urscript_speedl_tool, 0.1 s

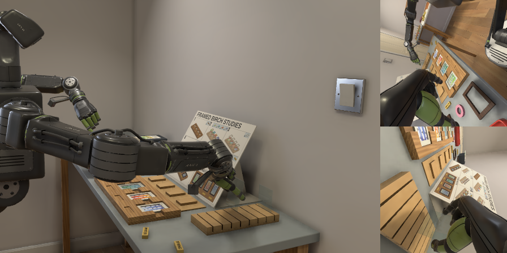R 139 373 1089, 63 71 32, -44 -1 90, 41, tips 15 9 125, 15 85 126, 6 43 69, -10 41 61, -22 40 55. L -389 290 1536, 40 90 16, -35 -1 94, 64, tips 15 7 124, 15 -100 125, 6 -44 75, -10 -40 66, -22 -39 59. Base. Camera 461, 0 16 99, 100 -3 0

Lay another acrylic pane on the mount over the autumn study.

speedl(in_tool([0.137, 0.041, -0.123, 0.00, 0.66, 0.01]), a=5) # right
rq_move(187) # right
set_thumb([0.000, 0.000, 0.000]) # right
set_index([0.000, 0.000, 0.000]) # right
set_middle([0.000, 0.000, 0.000]) # right
set_ring([0.000, 0.000, 0.000]) # right
set_little([0.000, 0.000, 0.000]) # right
speedl(in_tool([0.000, 0.000, 0.000, 0.00, 0.00, 0.00]), a=5) # left
rq_move(86) # left
set_thumb([0.000, 0.000, 0.000]) # left
set_index([0.000, 0.000, 0.000]) # left
set_middle([0.000, 0.000, 0.000]) # left
set_ring([0.000, 0.000, 0.000]) # left
set_little([0.000, 0.000, 0.000]) # left
set_base([0.000, 0.000, 0.00])
